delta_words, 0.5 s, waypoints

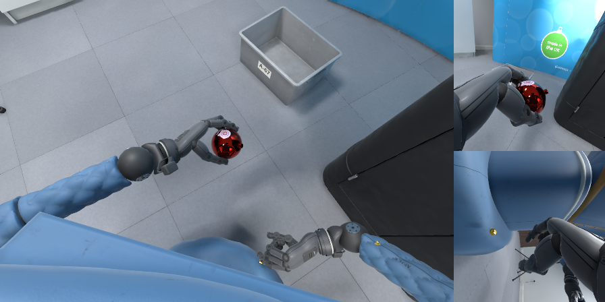R 110 680 -21, -76 56 34, -59 -36 -72, 27, tips 17 17 124, 26 76 125, 6 44 75, -13 40 67. L -1 532 219, 80 59 -10, -24 16 -96, 71, tips 17 -7 124, 28 -94 125, 6 -95 124, -16 -89 121. Head 15 69. Camera 969, 0 93 36, 100 0 0

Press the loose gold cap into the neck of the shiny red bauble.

R left 2 down 35 near 41 ccw 6 tipright 5 close 1t500500500i500500500m500500500r500500500 L right 0 close 15t504463493i498525500m500514499r500500500 E499500
